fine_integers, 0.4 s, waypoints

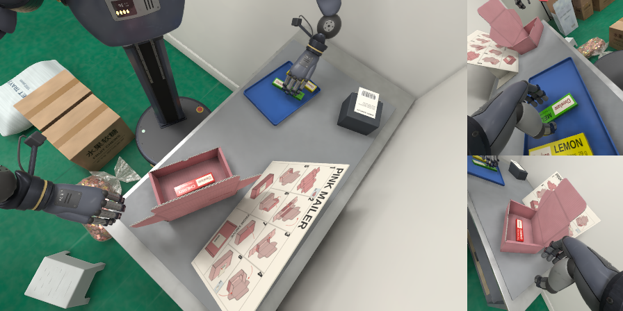R 517 -253 1017, 4 8 -100, 55 83 9, 40, tips 15 19 124, 21 74 125, 4 74 125, -13 75 122, -27 77 109. L 328 443 899, -1 0 -100, -48 88 0, 49, tips 15 -15 125, 21 -79 125, 4 -80 125, -13 -79 122, -27 -81 109. Camera 716 -47 1617, -28 21 -94, 44 90 7
51726,-25317,101697,9070,29830,1337,4003,1499,1922,12423,2133,7406,12544,414,7443,12514,-1270,7462,12173,-2706,7708,10878,32763,44298,89894,7837,-30358,47,4943,1512,-1475,12451,2108,-7883,12537,377,-7954,12541,-1264,-7945,12165,-2728,-8125,10913

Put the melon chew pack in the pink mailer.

51763,-25255,101668,9066,29836,1337,3989,1522,1943,12407,2126,7412,12518,419,7399,12502,-1266,7467,12170,-2713,7722,10878,32837,44333,87501,7841,-30373,6,4947,1534,-1463,12451,2105,-7900,12538,381,-7926,12538,-1262,-7962,12167,-2734,-8139,10911
